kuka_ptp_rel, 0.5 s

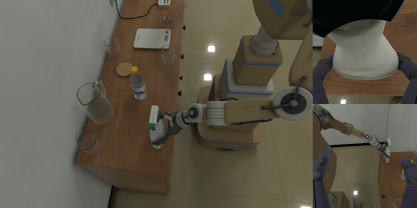R joints 72 57 -43 133 -42 26 -166, 285 -66 560, -3 96 -27, 99 0 -12, 126, tips 0 -74 146, 0 74 147. L joints 17 56 -37 76 -19 -19 158, 493 499 105, 69 3 -72, 3 -100 -2, 94, tips 0 57 146, 0 -54 147. Torso joints 656. Camera 398 828 913, 12 -49 -86, -99 -11 -7

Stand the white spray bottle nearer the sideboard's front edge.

R: PTP_REL {A1 0.09, A2 -0.18, A3 -0.09, A4 -0.12, A5 -0.10, A6 -0.07, A7 -0.03}
L: PTP_REL {A1 0.21, A2 -1.44, A3 -0.34, A4 -2.45, A5 0.89, A6 1.11, A7 -1.47}
L: GRIP(78.7)
